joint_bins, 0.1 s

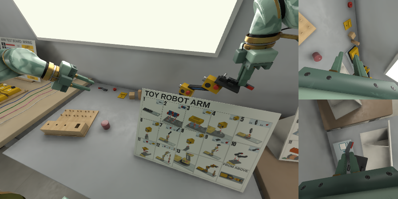R joints 133 22 -103 67 -124 128 84, 635 -197 288, 5 -21 -98, -100 -4 -4, 10. L joints 101 98 -78 113 -86 63 48, 514 425 214, 58 -40 -71, 58 -41 70, 30. Torso joints 169. Base. Head 18 42. Camera 226 26 486, 70 23 -67, 32 -95 0

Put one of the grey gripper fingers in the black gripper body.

128 128 128 128 128 128 128 51 128 128 128 128 128 128 128 69 128 128 128 128 128 128
